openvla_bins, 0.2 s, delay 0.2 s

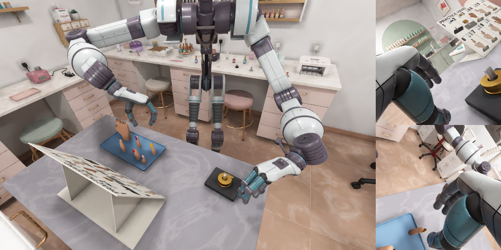R -200 -15 777, 11 90 41, 99 -13 0, 50, tips 21 23 153, 34 93 154, 9 93 155. L 213 236 592, -44 85 31, 77 17 62, 60, tips 21 -18 153, 30 -98 155, 6 -98 155. Base. Camera 646, -6 -78 -62

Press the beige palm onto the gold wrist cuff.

108 117 135 122 104 110 107 128 128 128 128 128 128 128 128 128 128 128 128 128 128 128 129 128 128 128 128 128 128 128 128 128 128 128 128
